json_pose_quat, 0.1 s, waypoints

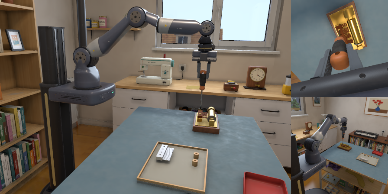R 698 42 247, 1 1 -100, 100 -4 1, 31. Base. Camera 779 -1085 422, -31 92 -26, 95 32 2
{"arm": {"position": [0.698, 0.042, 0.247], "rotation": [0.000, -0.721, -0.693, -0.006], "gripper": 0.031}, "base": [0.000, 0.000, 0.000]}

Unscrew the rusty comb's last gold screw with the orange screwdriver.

{"arm": {"position": [0.697, 0.042, 0.242], "rotation": [0.001, -0.834, -0.552, -0.006], "gripper": 0.021}, "base": [0.000, 0.000, 0.001]}
